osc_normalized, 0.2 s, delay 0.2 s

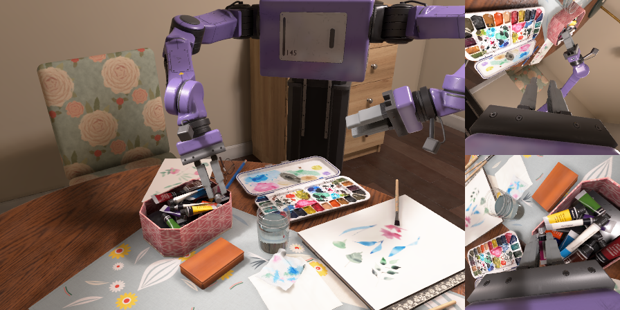R 717 -93 86, 30 42 -86, 47 -85 -24, 18. L 565 170 200, 0 -91 -42, 52 -36 78, 24. Camera 1380 199 549, -83 -31 -46, -33 94 -4

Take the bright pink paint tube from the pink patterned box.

[0.002, 0.000, 0.042, 0.000, 0.000, 0.000, 0.69, 0.000, -0.013, -0.008, 0.001, -0.044, -0.028, 0.50]
